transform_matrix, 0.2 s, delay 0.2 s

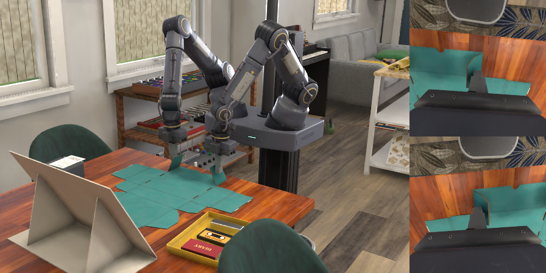R 444 -123 55, 0 4 -100, -5 100 4, 0. L 434 91 56, 0 -4 -100, -5 100 -4, 0. Base. Camera 1763 1095 734, -74 -60 -31, -63 78 0
right matrix: -0.999 -0.050 -0.002 0.444 -0.050 0.998 0.045 -0.123 0.000 0.045 -0.999 0.055; gripper: 0.000
left matrix: -0.999 -0.050 0.004 0.434 -0.050 0.998 -0.044 0.091 -0.002 -0.044 -0.999 0.056; gripper: 0.000
base: 0.000 0.000 0.000

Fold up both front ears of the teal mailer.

right matrix: -0.999 -0.047 -0.016 0.443 -0.049 0.967 0.249 -0.098 0.004 0.249 -0.968 0.025
left matrix: -0.999 -0.048 0.015 0.436 -0.050 0.967 -0.250 0.065 -0.002 -0.250 -0.968 0.026
